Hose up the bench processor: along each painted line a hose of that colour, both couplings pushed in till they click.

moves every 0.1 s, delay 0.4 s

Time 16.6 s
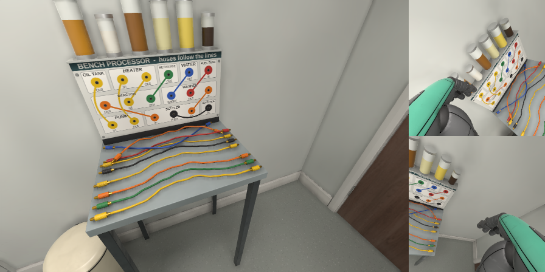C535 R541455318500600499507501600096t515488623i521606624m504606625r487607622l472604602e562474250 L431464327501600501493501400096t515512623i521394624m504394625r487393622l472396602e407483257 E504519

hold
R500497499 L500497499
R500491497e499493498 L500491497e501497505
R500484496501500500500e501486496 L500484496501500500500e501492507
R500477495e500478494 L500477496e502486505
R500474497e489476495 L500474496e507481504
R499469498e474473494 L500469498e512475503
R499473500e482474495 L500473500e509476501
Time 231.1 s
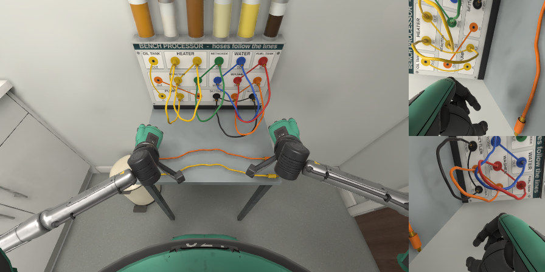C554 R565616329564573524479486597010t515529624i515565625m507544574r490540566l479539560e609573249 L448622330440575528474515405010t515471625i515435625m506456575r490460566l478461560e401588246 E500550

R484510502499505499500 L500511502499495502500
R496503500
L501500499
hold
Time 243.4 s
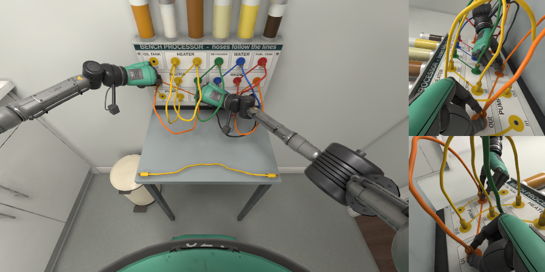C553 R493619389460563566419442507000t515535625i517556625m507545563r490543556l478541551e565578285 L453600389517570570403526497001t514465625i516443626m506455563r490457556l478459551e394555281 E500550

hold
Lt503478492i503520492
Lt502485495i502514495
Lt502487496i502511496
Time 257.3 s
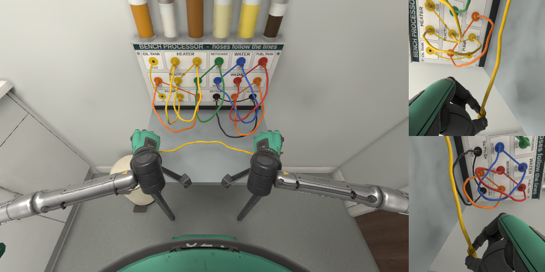C554 R551612321564573525478486597004t516530625i517555625m507545563r490543556l478542551e607569260 L448612322441577526475513404001t517465625i516441626m506455562r490457556l478458551e388571257 E500550

R458474515503482503500t501514496i502486494 L494492515503517495500
R454473515503483503500t501512497i502488496 L494495515503515495500
R452474515503484503500t502514496i502487495 L494496515503514495500
R453473515503485503500t502516495i503485494e481500525 L494496515503515495500
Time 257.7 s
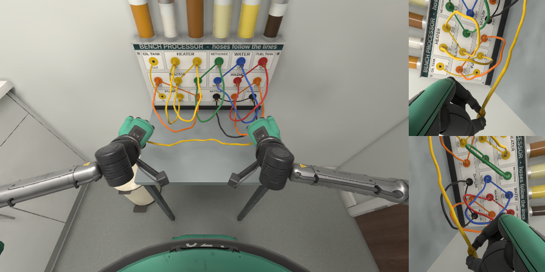C554 R542603328551574544454480587004t516531624i516555625m507545563r490543556l478542551e609564262 L446606329456579542453520414001t514464624i516441626m506455562r490457556l478458551e378558251 E500550

R453473515503485503500t502518495i502483493e480497525 L494497515502515495500
R453474515503484503500e479496524 L495497515502515496500
R452474515503484503500t504518494e479496523 L495497515503514496500
R453476515503484503500e478495523 L495499516504514495500
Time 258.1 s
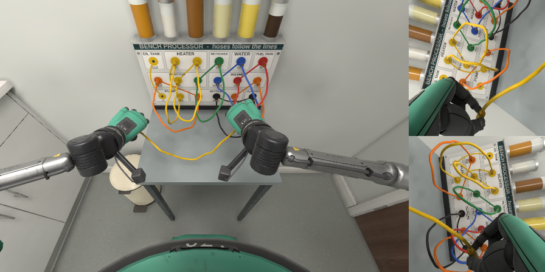C554 R523593334536573557436475573004t515531624i517554626m507545562r490543556l478542551e603565271 L445603335471580553438527426000t513463624i516441626m506455562r490457556l478458551e373549246 E500550

R452477517503484503500 L496503517504515495500
R452481519503484503500 L496509519504515495500
R451484522503484504500 L498516521504515495500
R451489523502484504500 L499523523504515495500
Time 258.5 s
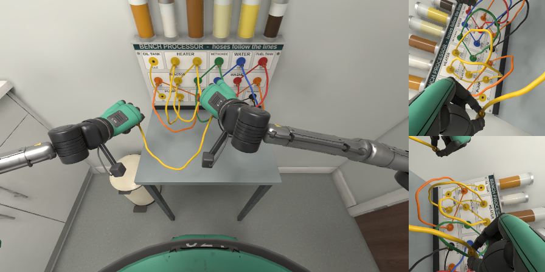C554 R501581342519572567422469554003t513531624i516554625m507545562r490543556l478542551e594563281 L443602343489579561425534443000t512463624i516441626m506455562r490457556l478458551e372544244 E500550

R451493525502484503500e472491517 L500529525505516495500
R452496526503483503500e471489517 L501532526505516494500
R452497528503483503500e470487516 L502535526506515493500
R455500530503484503500e469485516 L502534526506515493500
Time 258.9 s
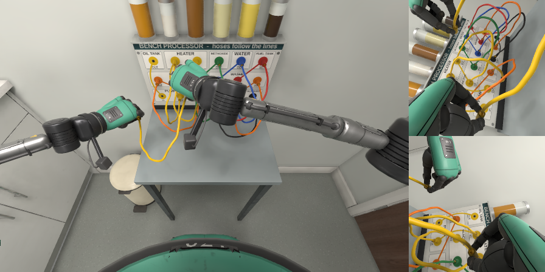C554 R483574349503569572414465537003t514531624i516554625m507545562r490543556l478542551e583561289 L442606350505576565418541459000t512463624i516441626m506455562r490457556l478458551e374549247 E500550

R465503536503485503500e472479515 L503527524506513493500
R478508541502487503500e476474514 L504519522505511494500
R492509540501491502500e481474511 L507512520503507496500
R499507532501496501500e485478507 L509507518501504498500
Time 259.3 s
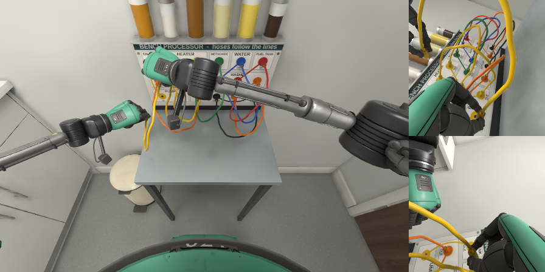C554 R463573360484567573409461516003t514531624i516554625m507545562r490543556l478542551e570555296 L444620360526569567416550481000t512464624i516441626m506455562r490457556l478458551e383564257 E500550

R502504519501499501500 L507502511
R502501507
Rt503512497i502488495 L499500500
Rt503508498i501493497
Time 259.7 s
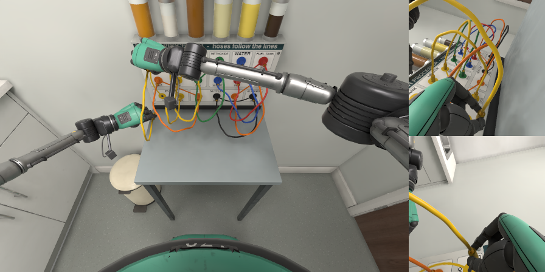C554 R454575375471564571409458501003t514531624i516554625m507545562r490543556l478542551e562545301 L446626369540563567418557496000t513464624i516441626m506455562r490457556l478458551e394571267 E500550

Rm500500501
hold
hold
R500500500
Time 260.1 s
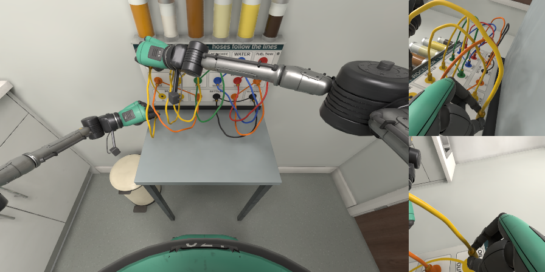C554 R454576378470564571410457500004t514531624i516554625m507545562r490543556l478542551e561544301 L448627371541563566418557496000t513464624i516441626m506455562r490457556l478458551e395571268 E500550

hold
hold
hold
R499503503 L503494507
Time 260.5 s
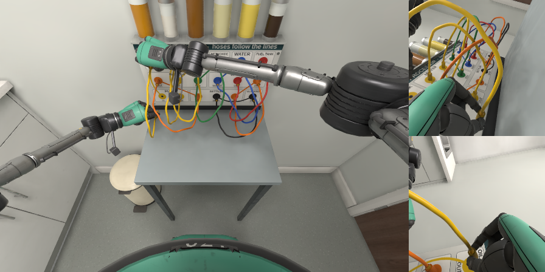C554 R454576378470564571410457500004t514531624i516555625m507545563r490543556l478542551e561544301 L447627371541563566418557496000t513464624i516441626m506455562r490457556l478458551e395571268 E500550

R499506506 L507488514
R498507508 L508485518501500500500
R498506508500501500500 L507488518
R498505507 L506489517
R499505506 L506491515
R499503505 L503493513i504520492
